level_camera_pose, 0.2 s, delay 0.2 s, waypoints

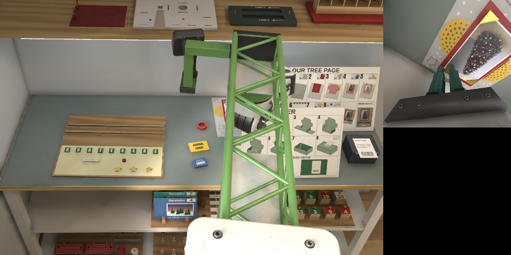R 304 1385 1667, 0 99 12, -66 9 -75, 16. Base. Camera 2225, 2 69 72, 100 -3 0
R576846667500599512434509425016 B500500500

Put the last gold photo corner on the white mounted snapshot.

R575851668500599514434510425022
